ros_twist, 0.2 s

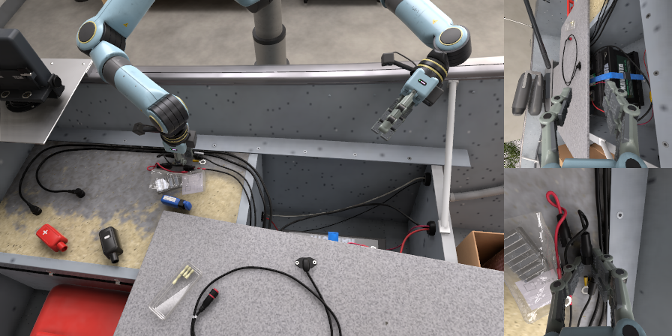R 303 -534 12, -24 0 -97, -70 70 17, 10. L 649 -171 150, 7 -88 -46, -31 42 -85, 48. Camera 928 -654 792, -50 26 -83, 59 80 -11

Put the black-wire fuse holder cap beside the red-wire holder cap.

right_twist: {linear: {x: -0.001, y: 0.003, z: 0.002}, angular: {x: 0.00, y: 0.00, z: 0.00}}
right_gripper: {position: 0.030}
left_twist: {linear: {x: 0.000, y: 0.000, z: 0.000}, angular: {x: 0.00, y: 0.00, z: 0.00}}
left_gripper: {position: 0.048}
